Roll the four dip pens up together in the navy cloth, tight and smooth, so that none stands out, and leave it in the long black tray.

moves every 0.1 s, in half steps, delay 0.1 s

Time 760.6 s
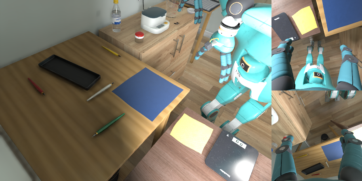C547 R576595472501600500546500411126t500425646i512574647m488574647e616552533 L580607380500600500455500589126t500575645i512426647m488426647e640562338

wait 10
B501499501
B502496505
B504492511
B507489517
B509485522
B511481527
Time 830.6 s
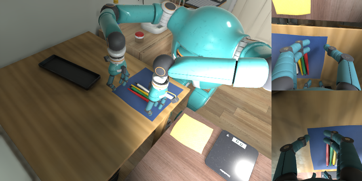C547 R491650391501600501566499575037t500473646i512526647m488526647e474598464 L529649357501600501434501425037t500528646i512474647m488474647e595572330

R503528497 L495530498
R502524499 L498524501
R502524499 L500520500
R502520499502500499500 L500520500
R501516497 L500516500
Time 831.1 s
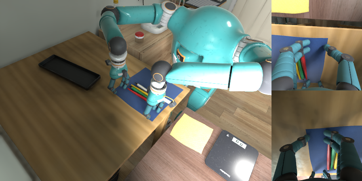C547 R491653390501600500566500575037t500473645i512526646m488526646e474599464 L528654357500600501434501425037t500528646i512474646m488474647e594574330

R501514497 L500514500
R502512499 L500510500t500499500
R500510500 L500508500
R500508500i500501501m500501501 Li500499501
Rt500499501 Lm500499500
hold
Ri500501501
hold
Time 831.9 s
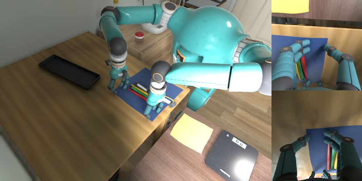C547 R491653390501600501566499575036t500473646i512526647m488526647e474599463 L528654357501600501434501425037t500528645i512474646m488473646e594574330

hold
L500508500500500500500i500499501
Rt500498500i500502501
R500508500t500505500i500495500m500495500 Lt500495500i500504500m500504500
Li500505500
Ri500495500m500495500 Lm500505500
Rt500506500i500495500m500495500 Lt500495500i500505500m500505500
Rt500506500i500495500m500495500 Lt500495500i500504500
R501510502t500506500i500495500m500495500 Lt500495500i500504500m500504500
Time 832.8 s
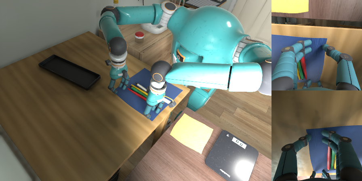C547 R491653390500600500566500575025t500477646i512519647m488520647e474599463 L527654356500600501434501425027t500523646i512479646m488479646e594573330

Rt500506500i500495500m500495500 Lt500495500i500504500m500505500
Rt500506499i500495500m500495500 Lt500495500i500504500
Rt500507499i500495500m500495500 Lt500494499i500504500m500505500
R501508504t500506499i500495500m500494500 Li500504500m500505500
R501508502t500505500i500496500m500495500 Lt500494499i500504500m500505500
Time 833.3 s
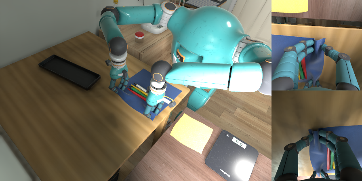C547 R492653390501600500566500575013t500483645i512513646m488513647e474599463 L527654357500600500434500425017t500519645i512484646m488484646e594573330

Rt500504500i500496500m500495500 L502510499t500496500i500504500m500504500
R498510501t500504500i500496500m500495500 Lt500496501i500503501m500504501
Rt500505500i500496500m500495500 Lt500496501i500503501m500504501
Rt500505500i500496500m500495500 Lt500496500i500504500m500504500
Rt500505500i500496500m500495500 Lt500494500i500505500m500506500
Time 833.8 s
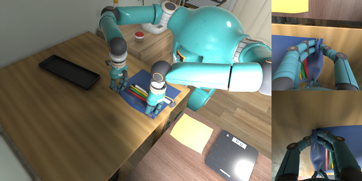C547 R492653390501600500566500575000t500489646i512506646m488506647e474599463 L527654356500600501434501425006t500513646i512490646m488491647e594573330

Rt500505500i500496500m500495500 L503510501i500505500m500506500
R501508502t500505500i500496500m500495500 L504508501t500495500i500504500m500505500
Rt500506499i500495500 Lt500494500i500505500m500506500
Rt500503499i500499500m500497499 Lt500494499i500505500
Rt500507497i500496498m500494497 L503510501t500493499i500505500
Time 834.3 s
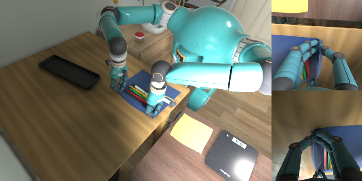C547 R492652390501600500566499575000t500490647i512503647m488503648e474599463 L528653357500600501434501425000t500509647i512496647m488496648e594573330

Rt500511495i500494497m500491496 Lt500495498i500502499m500504498
Rt500512495i500492497m500490496 Lt500491496i500505497m500507496
L503510501t500488494i500508496m500510495
Lt500488495m500511496
hold
L502508499
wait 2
R499506503 L502506499
R501504502 L503502501
R501496502504500499500 L501496504501500497500
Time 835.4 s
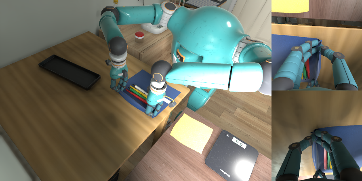C547 R492652390501600501566499575000t500491646i512503647m488503648e474599463 L528653357501600501434501425000t500509646i512497647m488497648e594573330

R503490503503500497500 L501490504503500497500
R503488501 L501488502
R501490502 L501490502
hold
hold
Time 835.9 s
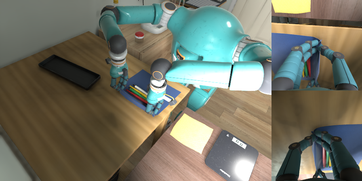C547 R492650391502600502566497575000t500491646i512503647m488503648e474598463 L528651357502600502434503425000t500508646i512497647m488496648e594573330

R500500500502500499500
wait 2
R500502500
hold
R502498499 L501498502
R503494503498500501500 L504494505498500501500
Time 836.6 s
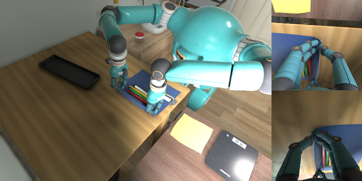C547 R492650391502600503566496575000t500491646i512503647m488503648e474598463 L528651357502600502434503425000t500508646i512497647m488496648e594573330

R510486509497500503500 L508486510496500501500
R516478516496500506500 L514480516495500504500
R522476520494500506500 L520476521494500506500
R523478524492500507500 L524478526492500507500
R524480528492500507500 L525480530492500507500
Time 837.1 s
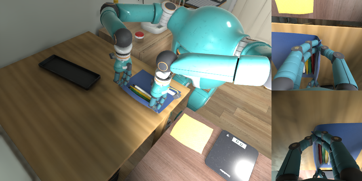C547 R496645395497600497566504575000t500491646i512503647m488503648e473595468 L532646362498600497434496425000t500508646i512497647m488496648e598568331

R527480529492500507500 L527482529492500507500
R529482528492500507500 L527484529492500507500
R527486529492500507500 L527486529492500507500
R527492529490500508500 L525494530491500510500
R526504527488500508500 L524504528489500510500e502480512
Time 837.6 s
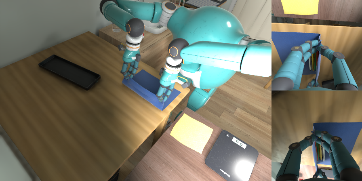C547 R502641402491599490566514574000t500491646i512503647m488503648e472592473 L538642369491599490434486426000t500508646i512497647m488496648e601564332

R523516524489500510500 L524516526489500510500
R518528521489500510500 L519526523489500510500
R512534515489500512500 L513534514487500511500
R508540510489500512500 L509538508487500511500
R506534504489500510500 L503534503489500510500
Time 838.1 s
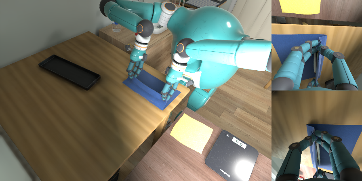C547 R507648407480595477563531571000t500491646i512503647m488503648e471595479 L543649374480595477437469429000t500508646i512497647m488496648e597562335

R503524501492500507500 L501524502492500507500
R500512500 L498512501495500504500
R500504500498500501500 L500504500
R500502500
hold
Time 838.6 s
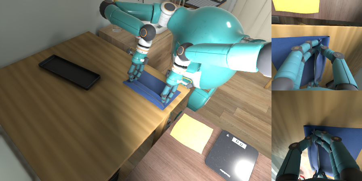C547 R507651407477593473562536570000t500491646i512503647m488503648e471597479 L543652375476593473438464430000t500508646i512497647m488496648e594563335

hold
Rt500511495i500494497m500492496 Lt500489495i500507497m500510495
Rt500505497i500500498m500499498 Lt500496497i500500498m500502497
R500500500501500502500t500495498i500510499m500509498 Lt500506498i500491499m500491498
Rt500490499i500515500m500515499 Lt500511500i500486500m500486499
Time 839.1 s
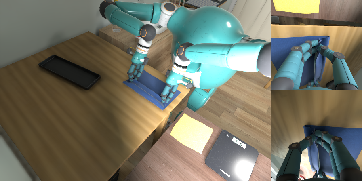C547 R507651407476593473562536570000t500491645i512505646m488505647e471597479 L543652375476593473438464430000t500508645i512495646m488495647e594563335

Rt500488500i500515500m500515499 Lt500513500i500485500m500485499
Rt500493501i500509501m500510501 Lt500508500i500491500m500491500
Ri500504500 Lt500503500i500496500
Ri500501500
hold
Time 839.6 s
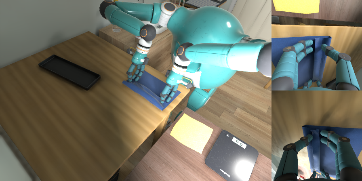C547 R507651407476593473562536570021t500480646i512519647m488519647e471597479 L543652375476593473438464430021t500520645i512482646m488482646e594563335

R501498502 L502498499
R501496502 L503496501
R503496501m500499500
R503494503501500497500 L503494503
R506488506502500495500e501486504 L504488505503500497500
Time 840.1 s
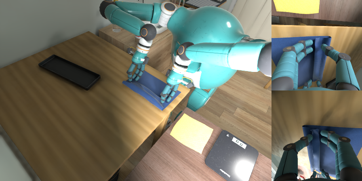C547 R508650408476593473562536570021t500480646i512519646m488519647e471597479 L543652375476593473438464430021t500520645i512481646m488482646e594563335

R507480508506498494500t500494500i500506500m500506500e503482501 L507480508508500493500t500506500i500494500m500493500
R512474511512496492500t500492500i500508500m500508500e502476499 L511474513511504490500t500508500i500492500m500492500
R516474516516490490500e503480497 L517474519512512485500
R522482522520474491500 L522484526511526482500t500503500
R526496527523456492500 L524496532509542478500e501498502
